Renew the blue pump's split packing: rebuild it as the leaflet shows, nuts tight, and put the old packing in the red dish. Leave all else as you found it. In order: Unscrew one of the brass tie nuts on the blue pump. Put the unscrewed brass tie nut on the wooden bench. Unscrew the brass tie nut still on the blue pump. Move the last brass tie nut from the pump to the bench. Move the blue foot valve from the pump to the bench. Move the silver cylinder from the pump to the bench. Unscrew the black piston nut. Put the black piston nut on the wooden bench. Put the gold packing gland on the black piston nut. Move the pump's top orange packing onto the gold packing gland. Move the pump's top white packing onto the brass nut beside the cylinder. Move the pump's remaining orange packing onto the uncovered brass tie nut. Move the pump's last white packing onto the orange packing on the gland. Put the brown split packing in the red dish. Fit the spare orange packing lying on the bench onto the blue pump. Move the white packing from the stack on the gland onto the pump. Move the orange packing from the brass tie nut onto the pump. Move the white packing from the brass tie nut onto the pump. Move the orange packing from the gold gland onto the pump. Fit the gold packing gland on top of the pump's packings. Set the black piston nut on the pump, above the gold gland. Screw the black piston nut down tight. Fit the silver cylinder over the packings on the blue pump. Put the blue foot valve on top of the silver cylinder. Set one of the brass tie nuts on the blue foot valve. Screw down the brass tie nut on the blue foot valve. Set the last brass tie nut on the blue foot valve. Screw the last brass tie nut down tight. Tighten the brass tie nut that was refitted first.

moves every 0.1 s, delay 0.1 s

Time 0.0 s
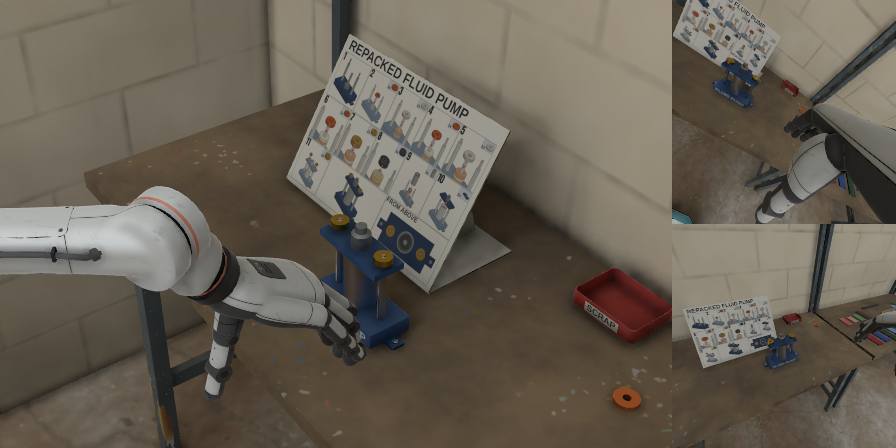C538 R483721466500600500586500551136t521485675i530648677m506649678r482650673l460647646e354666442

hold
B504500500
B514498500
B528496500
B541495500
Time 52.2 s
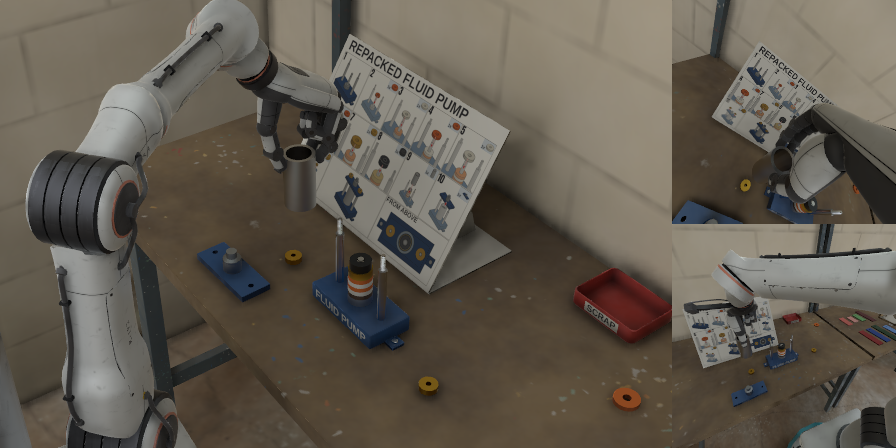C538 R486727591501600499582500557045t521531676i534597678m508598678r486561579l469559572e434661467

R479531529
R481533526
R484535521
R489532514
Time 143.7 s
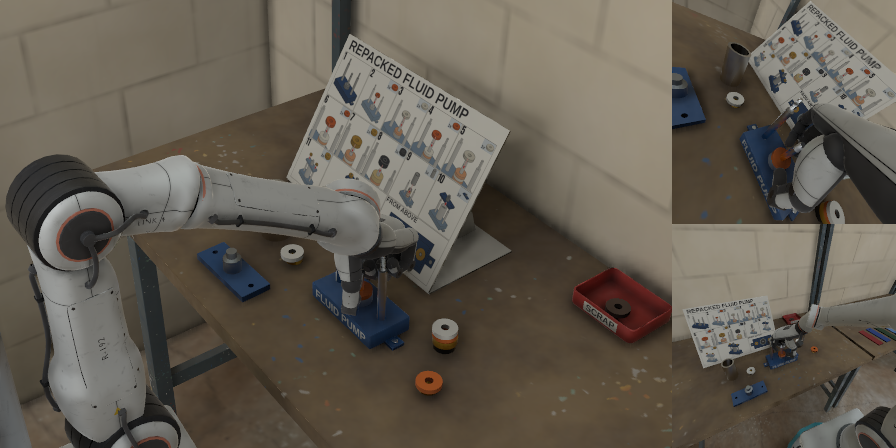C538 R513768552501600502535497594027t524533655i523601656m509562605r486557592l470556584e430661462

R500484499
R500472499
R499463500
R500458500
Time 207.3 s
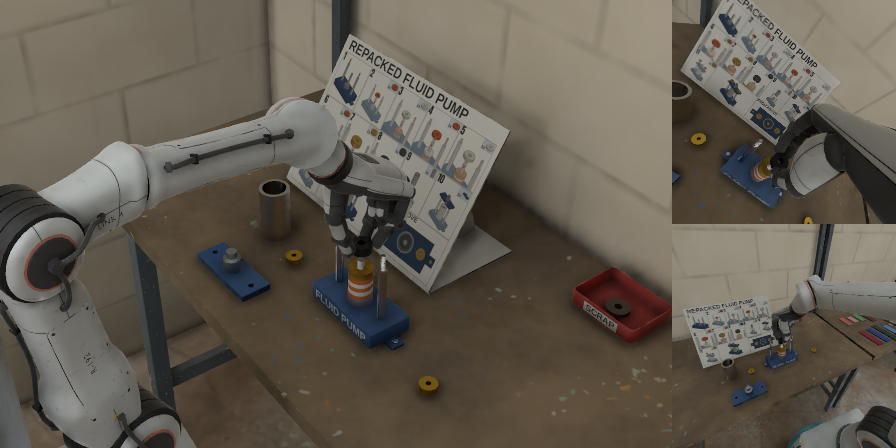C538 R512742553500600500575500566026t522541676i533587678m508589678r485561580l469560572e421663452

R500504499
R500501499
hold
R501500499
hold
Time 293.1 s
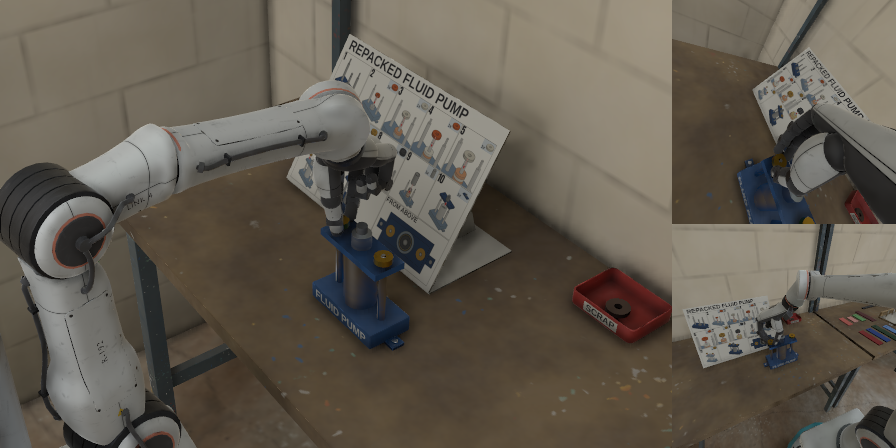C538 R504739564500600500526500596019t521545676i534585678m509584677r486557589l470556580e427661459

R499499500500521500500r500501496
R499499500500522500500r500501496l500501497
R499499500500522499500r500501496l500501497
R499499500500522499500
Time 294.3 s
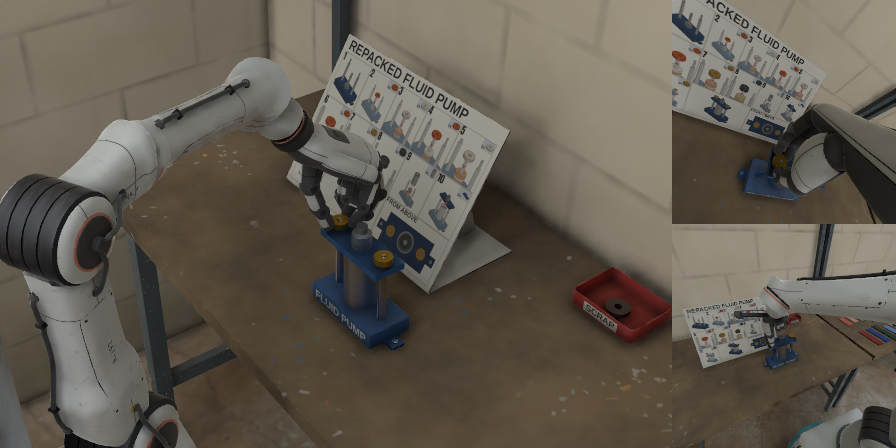C538 R504738564500600501594500534019t517544676i533584678m509585678r485561580l469559572e428662456

R500499500499523501500
R500499499499523501500
R500499499499517500500t513531490i498487495
R500499500499508500500
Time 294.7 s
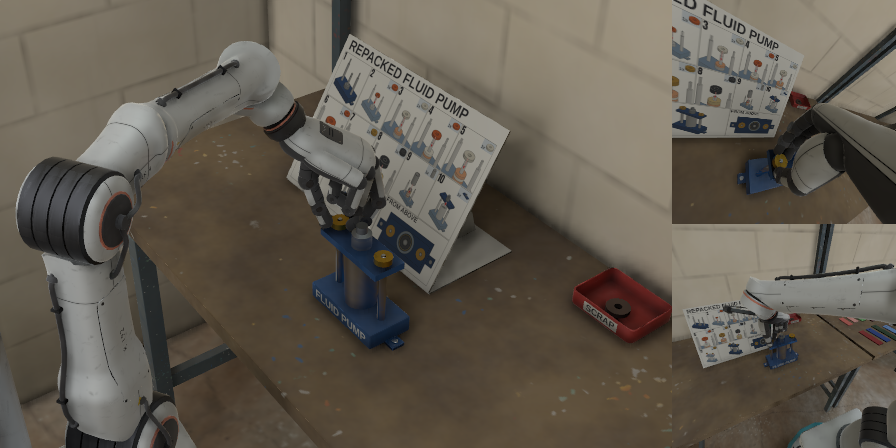C538 R504738564500600501600500501018t515545676i533583678m508585678r486561579l469559572e432661463

R500499499500498500500
Rt515531490m499482492
R500499499
hold
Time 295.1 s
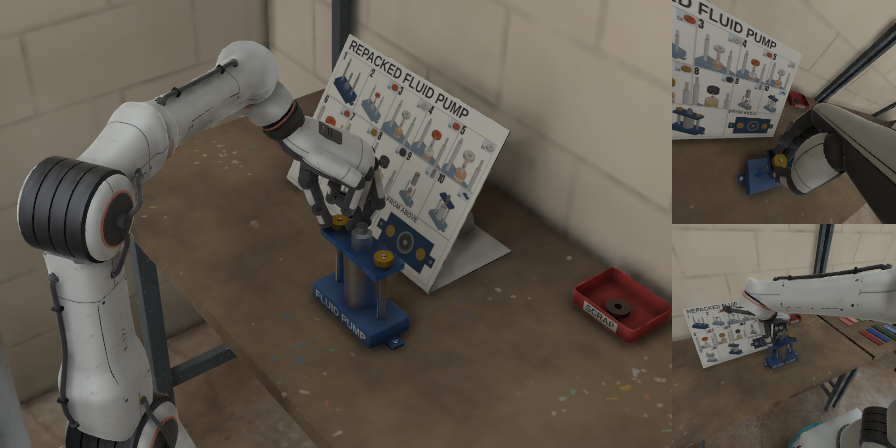C538 R504739564500600501600500498019t517545676i534584677m508585678r486561579l469559572e433661464

hold
R500499499500500500500
hold
hold
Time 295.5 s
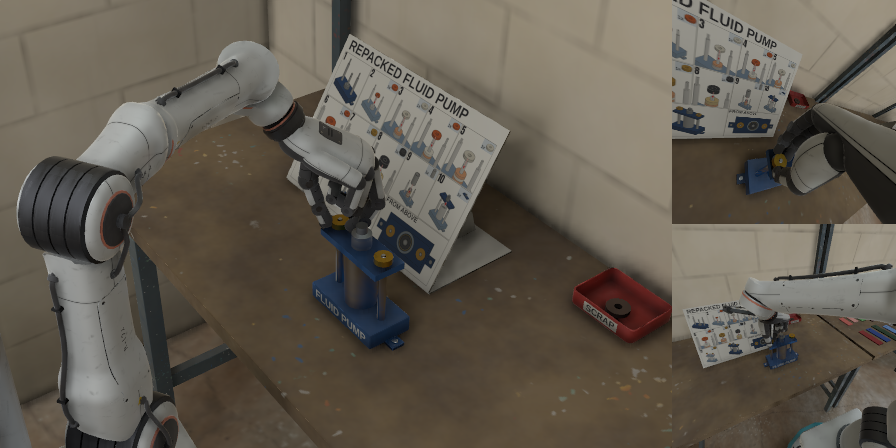C538 R504738564500600501600500499018t519544676i534584678m508584678r486561579l469559572e433661463

hold
Rt510525492i497488496m500488495
R500499500t504510498i499495499m500495498
Rt499500500i500501500m500501500
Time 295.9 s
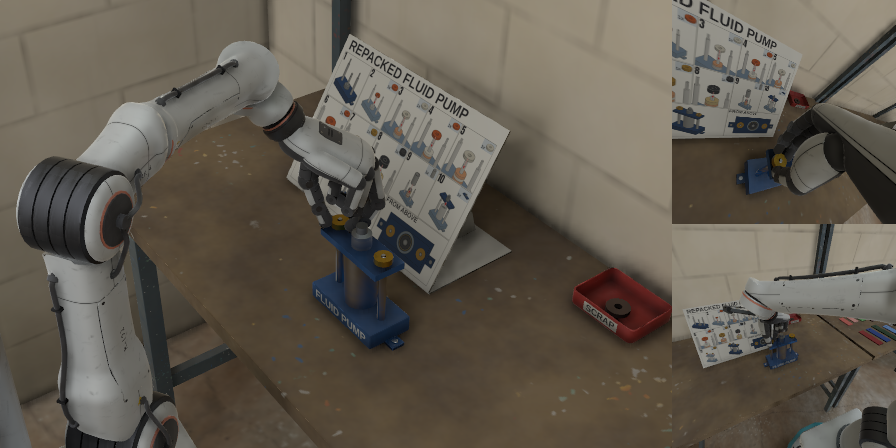C538 R504738564500600501600500499019t519544676i534585678m508584678r486561579l469559572e433661463

R500499501t500499500m500501500
R500499500500501500500t500499500i500502500m500502500
Rt501498500i500502500m500502500
Rt501496500i500505500m500506500r500499501l500499501
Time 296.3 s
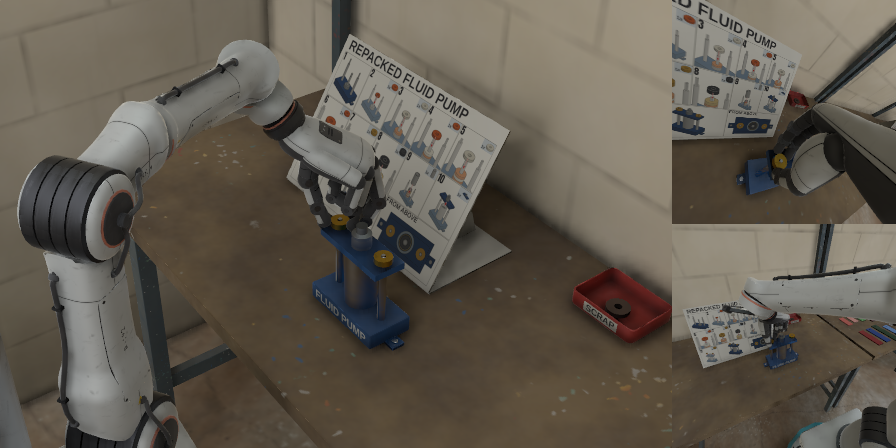C538 R504738564500600501600500498023t518542677i534586678m508586678r486561579l469559572e433661464

Rt503490499i500510500m500512499r501498506l500498505
Rt502487500i500515500m501515500r501498505l501496506
Rt502485500i500517500m501516500r500498509l501498507
Rt501488500i500514500m501513500r499500505
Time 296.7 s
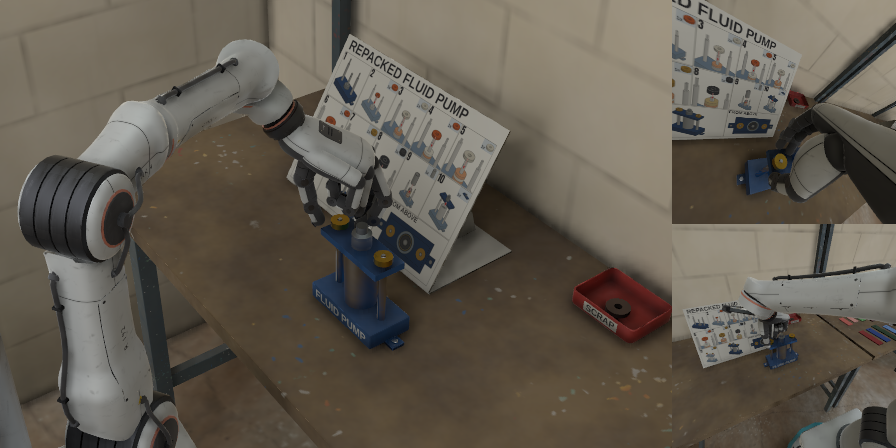C538 R504738564500600501600500498050t521530677i534601678m508601678r487559585l469556577e433661464

Rt500493500r499501505l501500502
Rr500500503l501500502
Rm500501500l501500502
Rr500499502l500500503
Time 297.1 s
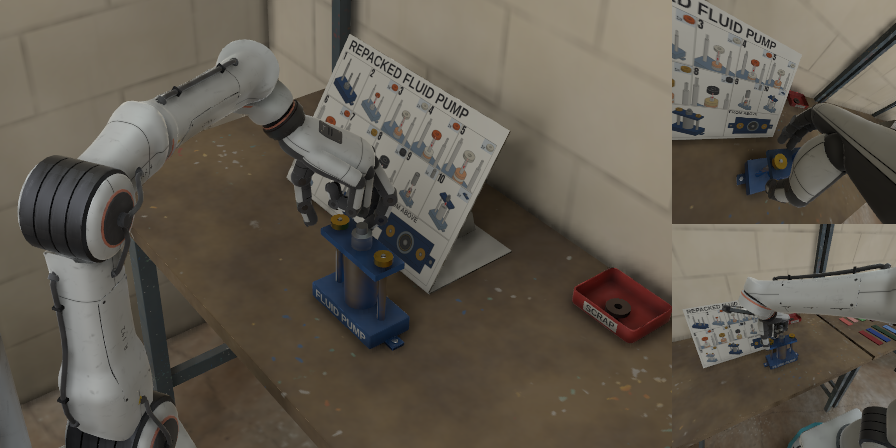C538 R504738564500600501600500498070t521520677i534611678m509612678r486558592l470555582e433661464

Rr500499502
R500500499l500500502
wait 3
R500498499
R500489499500494500500
R500477499500487500500
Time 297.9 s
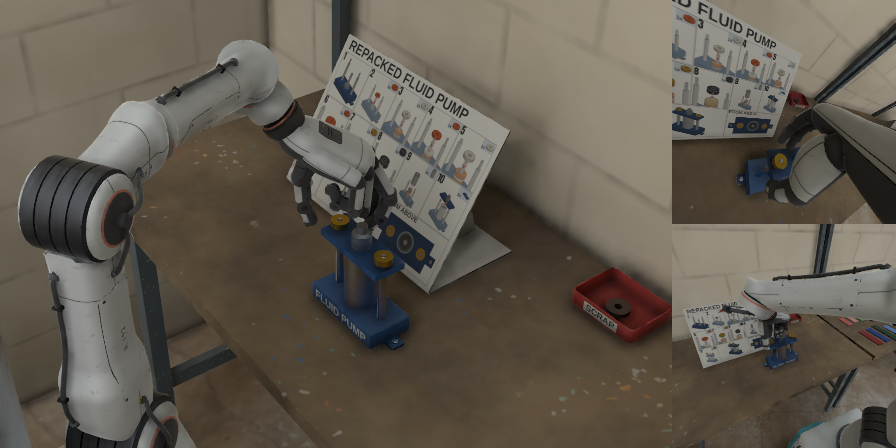C538 R504738564500600501600500498070t521520677i534611678m509612678r486557594l470555585e433661464

R498470498501484500500
R496468499501483500500
R491469499500482500500
R486471499500482500500
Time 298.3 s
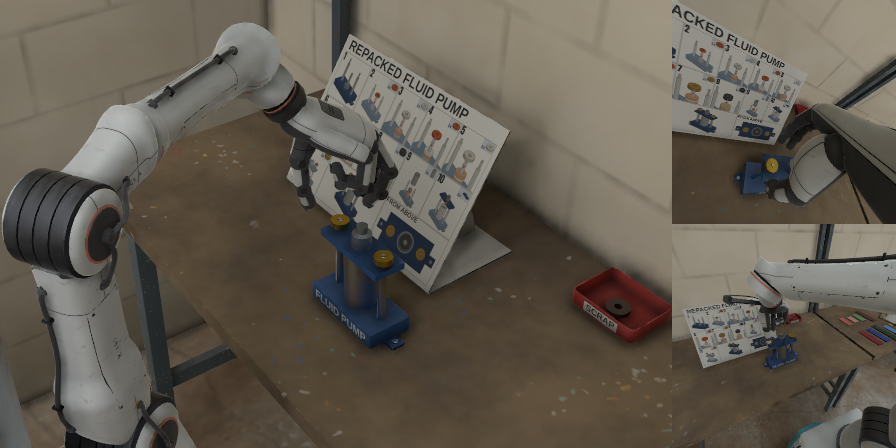C538 R503727564500600501598500521070t521520677i534611678m509612678r486557594l470555585e430661457

R482473499500482500500
R480476499500483501500
R482480499500485501500
R486485499501488501500
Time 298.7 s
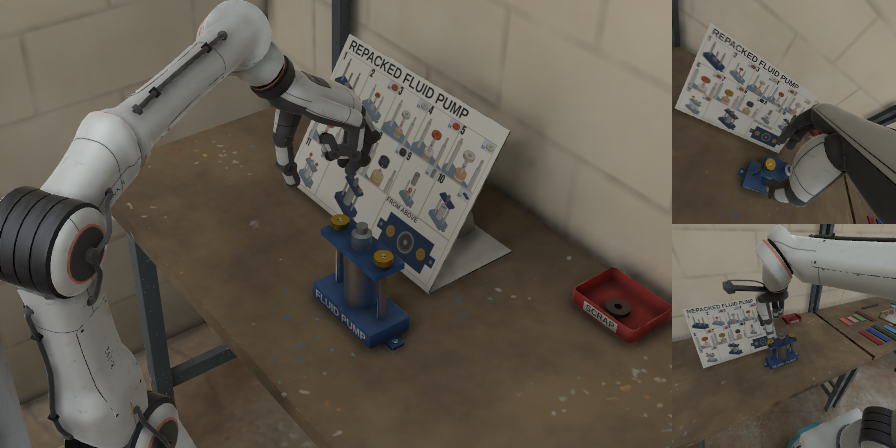C538 R495715565500600500588500547070t521520677i534611678m509612678r486557594l470555585e427662450

R492492499501493501500
hold
hold
hold
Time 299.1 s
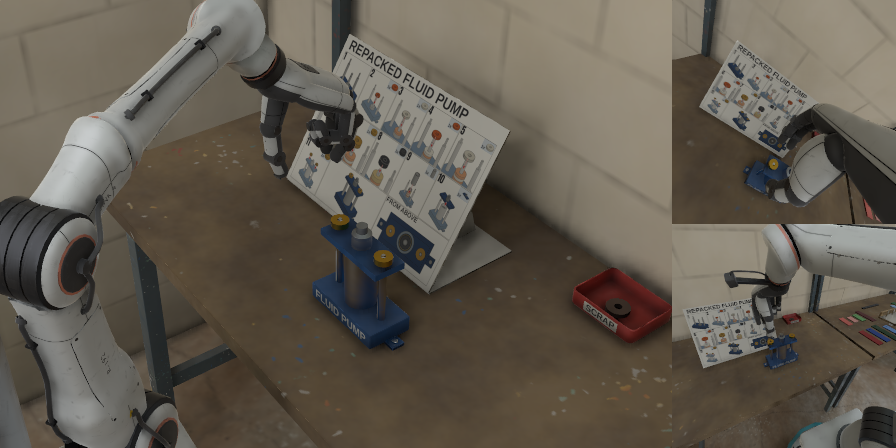C538 R491711565500600500582500557070t521520677i534611678m509612678r486557594l470555585e426663448

R500499499
R500499499
hold
hold
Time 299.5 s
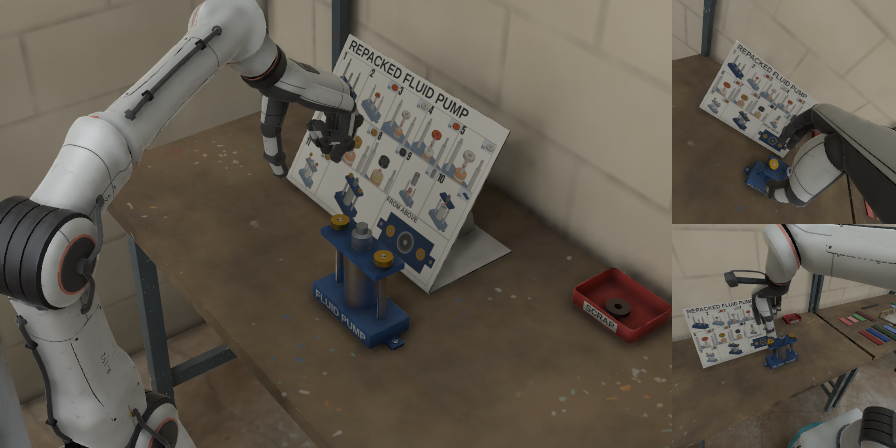C538 R491711565499600501582500557070t521520677i534611678m509612678r486557594l470555585e426663448

hold
hold
hold
hold
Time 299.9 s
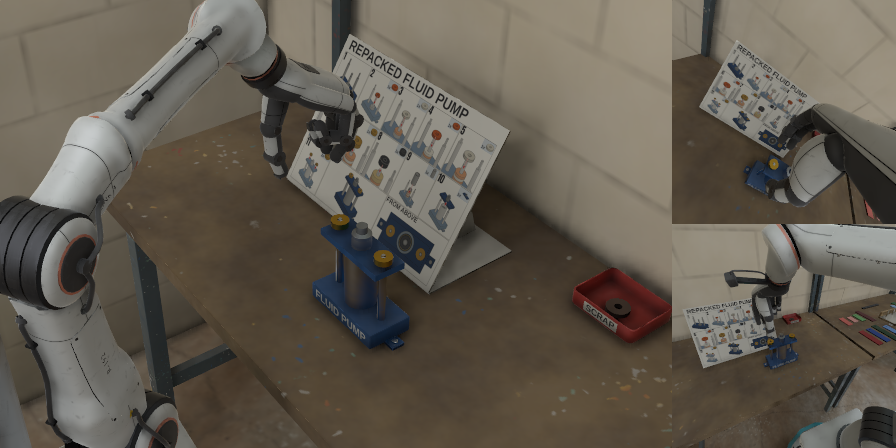C538 R491711565499600501582500557070t521520677i534611678m509612678r486557594l470555585e426663448

done
